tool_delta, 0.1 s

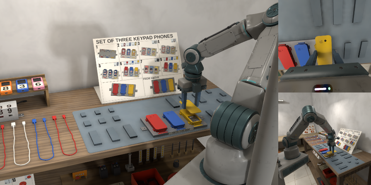R 227 657 1218, 1 100 1, 93 -1 36, 49. Base. Camera 716, 1 44 90, 100 -2 0

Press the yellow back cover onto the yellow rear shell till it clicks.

R474489507500500500495 B500500500
